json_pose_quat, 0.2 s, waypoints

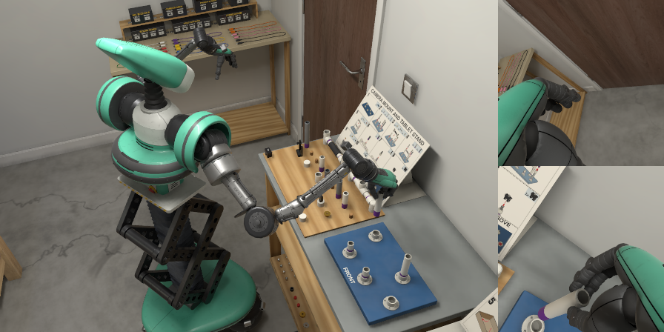R 321 -687 221, 3 -2 -100, 82 -58 4, 12, tips 14 34 123, 24 62 125, 6 60 124, -10 43 56, -22 42 51. L 533 157 308, 0 0 -100, -100 0 0, 96, tips 15 12 123, 21 -106 124, 4 -106 125, -13 -107 122, -28 -104 102. Base. Camera -707 -1075 1298, 55 51 -66, 63 -77 -7
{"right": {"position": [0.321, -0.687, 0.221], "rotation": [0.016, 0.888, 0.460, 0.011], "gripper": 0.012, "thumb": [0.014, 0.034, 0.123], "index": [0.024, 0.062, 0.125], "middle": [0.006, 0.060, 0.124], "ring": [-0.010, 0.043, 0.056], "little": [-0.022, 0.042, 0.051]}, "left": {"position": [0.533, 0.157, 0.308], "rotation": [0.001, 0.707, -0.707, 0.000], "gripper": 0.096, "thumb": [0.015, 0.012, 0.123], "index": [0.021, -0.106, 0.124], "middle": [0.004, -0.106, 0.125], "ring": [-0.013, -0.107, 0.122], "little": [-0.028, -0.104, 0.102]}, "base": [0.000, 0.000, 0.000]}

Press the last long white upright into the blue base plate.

{"right": {"position": [0.311, -0.703, 0.180], "rotation": [0.018, 0.888, 0.459, 0.008], "gripper": 0.000, "thumb": [0.016, 0.052, 0.117], "index": [0.021, 0.050, 0.121], "middle": [0.006, 0.053, 0.121], "ring": [-0.011, 0.043, 0.056], "little": [-0.021, 0.041, 0.052]}, "left": {"position": [0.533, 0.157, 0.307]}}
